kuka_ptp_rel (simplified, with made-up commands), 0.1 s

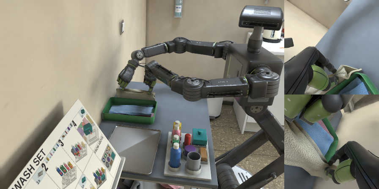R joints 88 35 -95 59 114 -44 -72, 685 -199 104, 43 -10 -89, 23 97 0, 0, tips 18 37 123, 17 56 125, 7 45 62, -10 43 56, -22 42 51. L joints 83 -2 -84 58 101 -59 -53, 519 -166 103, 19 -4 -98, 23 97 0, 3, tips 14 -29 125, 18 -49 125, 6 -45 63, -10 -43 56, -22 -42 51. Torso joints 370. Base. Camera 642 1207 818, -5 -88 -47, -100 5 1

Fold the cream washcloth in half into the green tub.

R: PTP_REL {A1 -0.38, A2 -0.92, A3 0.04, A4 -0.64, A5 -0.29, A6 0.36, A7 0.26}
L: PTP_REL {A1 -0.41, A2 0.71, A3 0.09, A4 0.30, A5 -0.06, A6 0.00, A7 -0.53}
L: GRIP(0.0)
